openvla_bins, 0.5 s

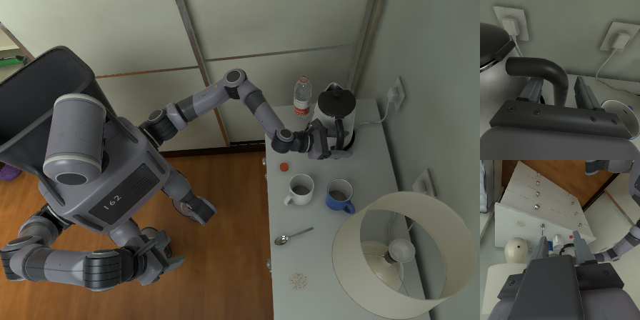R -168 225 776, 41 10 91, -68 -63 38, 50. L 335 -50 1010, 98 4 19, 3 92 -38, 60. Camera 1843, -13 -45 -88

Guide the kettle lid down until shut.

128 128 128 128 128 128 135 83 124 117 108 120 129 164
